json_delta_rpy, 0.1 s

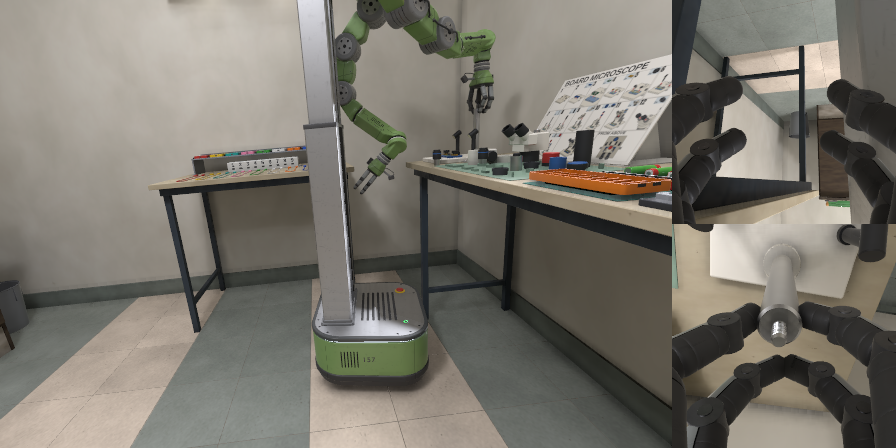R 504 224 1018, 0 0 -100, -36 93 0, 18, tips 19 -19 146, 18 15 146, -18 4 145, -18 -5 145. L -11 205 731, -67 8 -74, -11 -99 0, 50, tips 18 33 147, 18 -33 147, -18 -33 147, -18 33 147. Base. Camera 48 -1208 943, -13 96 -26, 99 11 -8

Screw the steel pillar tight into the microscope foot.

{"right": {"position": {"x": 0.6, "y": -1.9, "z": 0.0}, "rotation": {"roll": -0.1, "pitch": 0.0, "yaw": -4.1}, "grip": 0.02}, "left": {"grip": 0.40}}
